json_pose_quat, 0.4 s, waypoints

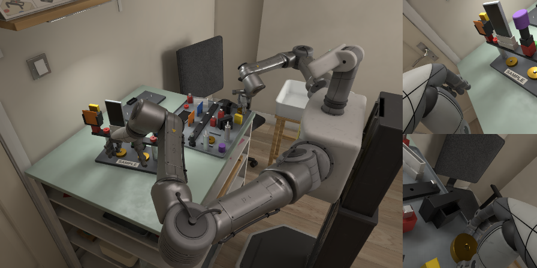R 464 -373 53, 0 0 -100, 50 -87 0, 41, tips 14 22 134, 26 79 135, 7 78 135, -11 46 60. L 604 339 233, 0 0 -100, -100 0 0, 104, tips 9 10 133, 25 -112 135, 6 -113 135, -11 -113 131. Base. Camera 70 864 872, 36 -71 -61, -89 -46 0
{"right": {"position": [0.464, -0.373, 0.053], "rotation": [0.001, 0.966, 0.258, 0.001], "gripper": 0.041, "thumb": [0.014, 0.022, 0.134], "index": [0.026, 0.079, 0.135], "middle": [0.007, 0.078, 0.135], "ring": [-0.011, 0.046, 0.060]}, "left": {"position": [0.604, 0.339, 0.233], "rotation": [0.000, 0.707, -0.707, -0.001], "gripper": 0.104, "thumb": [0.009, 0.010, 0.133], "index": [0.025, -0.112, 0.135], "middle": [0.006, -0.113, 0.135], "ring": [-0.011, -0.113, 0.131]}, "base": [0.000, 0.000, 0.000]}

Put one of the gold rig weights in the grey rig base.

{"right": {"position": [0.488, -0.513, 0.068], "rotation": [0.005, 0.982, 0.190, -0.003], "gripper": 0.026, "thumb": [0.017, 0.052, 0.125], "index": [0.024, 0.063, 0.131], "middle": [0.007, 0.063, 0.130]}, "left": {"position": [0.603, 0.339, 0.233]}}
